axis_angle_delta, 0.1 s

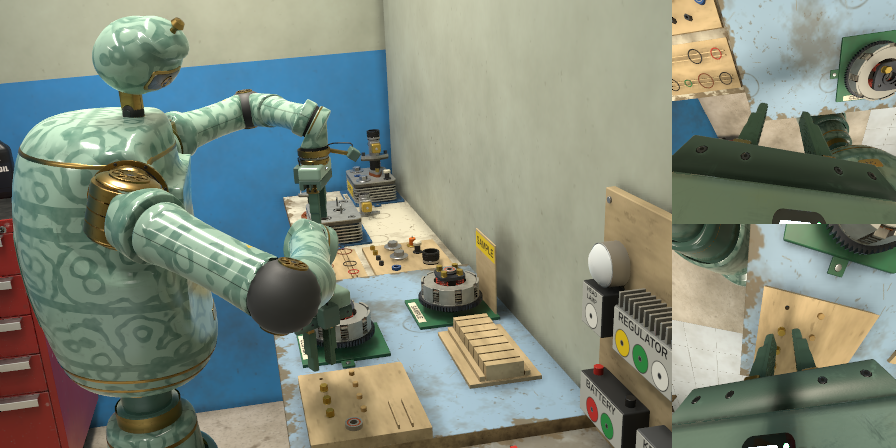R 332 -183 914, 1 0 -100, 89 45 1, 24. L 388 221 1045, 0 0 -100, -34 -94 0, 45. Base. Camera 242 -1300 1519, 11 94 -31, 99 -14 -7

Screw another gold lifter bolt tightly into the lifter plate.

right position: -0.2 -0.8 -0.6; rotation: 0.00 0.01 1.00 3.5
left position: 0.0 0.1 0.0
base: 0.0 0.0 0.0
